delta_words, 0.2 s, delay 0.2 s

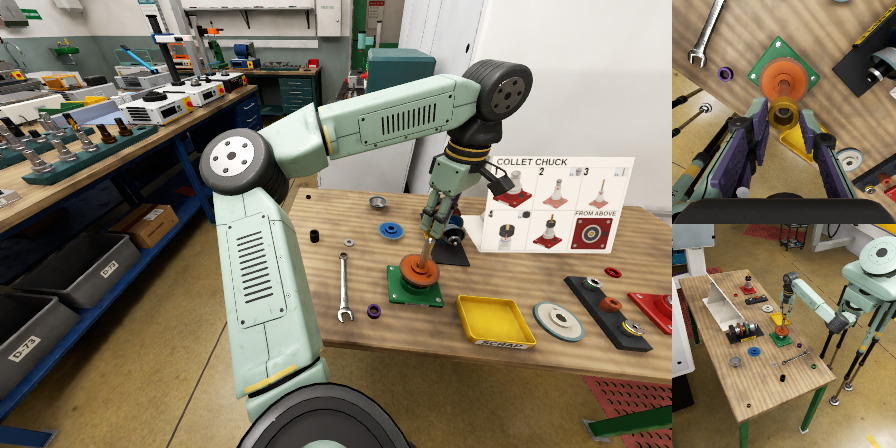R 218 312 362, 0 100 0, 82 0 58, 32. Base. Head -7 41. Camera 556, 0 66 75, 100 0 0

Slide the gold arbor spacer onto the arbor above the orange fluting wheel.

R down 38 tipaway 0 close 5 B500500500
